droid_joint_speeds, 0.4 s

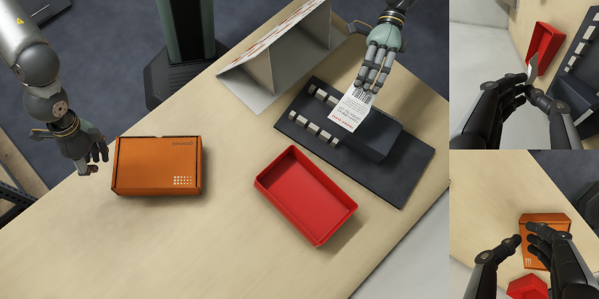R joints 109 28 -135 74 -50 19 -32, 690 -267 1004, 18 4 -98, -98 13 -18, 8, tips 0 -13 145, 23 11 147, 0 12 147, -23 12 147. L joints 14 87 -43 102 3 14 74, 606 412 1048, 80 -47 -37, -31 19 -93, 0, tips 0 9 144, 23 -4 144, 0 -5 147, -23 -2 145. Torso joints 820. Base. Camera 1015 4 1838, -35 5 -94, 15 99 -1

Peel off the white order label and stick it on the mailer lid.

[0.00, 0.00, 0.00, 0.00, 0.00, 0.00, 0.00, 0.94, 0.000, 0.000, 0.000, 0.000, 0.000, 0.000, 0.000, 0.000, 0.000, 0.000, 0.000, 0.000, 0.71, -0.25, 0.03, 0.42, -1.04, -0.67, 0.19, 1.00, 0.000, 0.000, 0.000, 0.000, 0.000, 0.000, 0.000, 0.000, 0.000, 0.000, 0.000, 0.000, 0.000, 0.000, 0.000, 0.000]
